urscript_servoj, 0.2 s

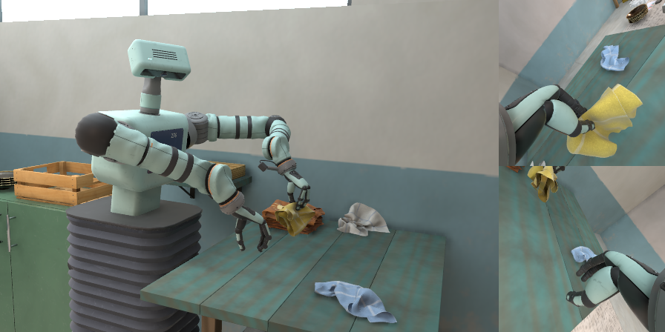R joints 87 79 -94 115 78 -39 45, 499 -219 933, 0 0 -100, 83 55 0, 31, tips 13 18 105, 18 61 105, 3 61 106. L joints 85 56 -78 113 75 -80 97, 518 103 965, 0 -1 -100, -98 18 0, 1, tips 13 -26 105, 18 -39 104, 4 -39 105. Torso joints 250. Base. Camera 931 -1255 1324, -39 91 -16, 92 40 3
servoj([1.5127, 1.3739, -1.6336, 2.0089, 1.3675, -0.6754, 0.7867]) # right
rq_move(158) # right
set_thumb([0.013, 0.018, 0.105]) # right
set_index([0.018, 0.061, 0.105]) # right
set_middle([0.003, 0.061, 0.106]) # right
servoj([1.4892, 0.9848, -1.3580, 1.9797, 1.3158, -1.3958, 1.6958]) # left
rq_move(253) # left
set_thumb([0.013, -0.026, 0.105]) # left
set_index([0.018, -0.039, 0.104]) # left
set_middle([0.004, -0.039, 0.105]) # left
set_torso([0.250])
set_base([0.000, 0.000, 0.0000])

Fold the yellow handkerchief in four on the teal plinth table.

rq_move(159) # right
set_thumb([0.013, 0.017, 0.104]) # right
servoj([1.4375, 0.9467, -1.3751, 1.9541, 1.2390, -1.3707, 1.7005]) # left
rq_move(255) # left
set_thumb([0.014, -0.037, 0.102]) # left
set_index([0.017, -0.034, 0.103]) # left
set_middle([0.003, -0.036, 0.104]) # left
set_base([0.000, 0.000, -0.0004])
